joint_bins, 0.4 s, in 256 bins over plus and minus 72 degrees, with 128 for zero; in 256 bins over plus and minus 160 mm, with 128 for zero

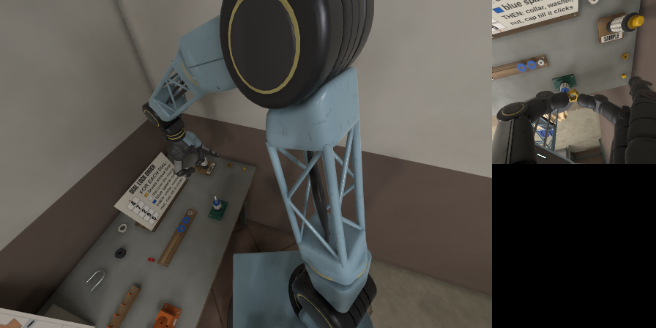R joints -38 22 8 107 -10 58 88, 499 385 234, 0 -14 -99, 80 -59 9, 12, tips 0 -20 158, 30 102 174, 0 15 160, -30 102 174. Torso joints 453. Base. Camera 17 200 820, 65 -3 -76, -4 -100 0

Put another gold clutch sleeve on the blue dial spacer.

133 116 133 156 123 108 98 0 128 128 128 128 128 128 128 128 128 128 128 128 128 128 128 128
